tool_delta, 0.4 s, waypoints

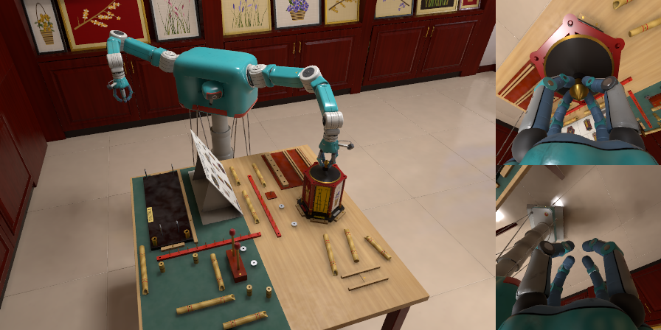R -677 845 1754, 0 100 0, -44 0 90, 21, tips 0 -17 123, 17 0 123, 0 17 123, -17 0 123. L 331 925 1259, 0 100 0, 39 0 -92, 20, tips 0 17 123, 16 0 123, 0 -17 123, -18 0 123. Base. Camera 1178, -1 59 80, 100 2 0

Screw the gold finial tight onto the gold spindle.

R501500500500500500501t500500500i500500499m500500500r500500500 L498499500499499611485t500485492i482500490m499521489r520500489 B500500500
